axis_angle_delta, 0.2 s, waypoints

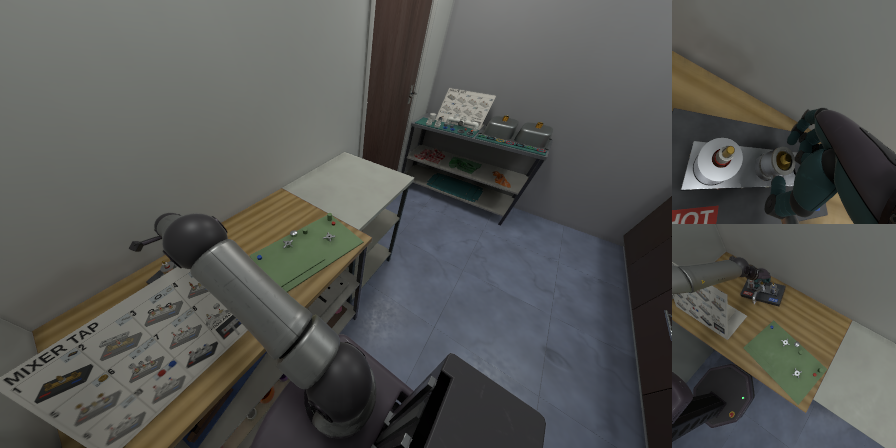R 794 17 84, 1 0 -100, 99 -15 1, 27, tips 16 18 107, 16 76 108, 6 43 71, -10 40 63, -22 40 56. Base. Camera -4 90 756, 46 -56 -68, -77 -64 0

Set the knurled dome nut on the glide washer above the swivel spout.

position: 0.0 0.0 1.3; gripper: 2.7; thumb: 0.0 0.0 0.0; index: 0.0 0.0 0.0; middle: 0.0 0.0 0.3; ring: 0.0 0.0 0.2; little: 0.0 0.0 0.2
base: 0.0 0.0 0.0
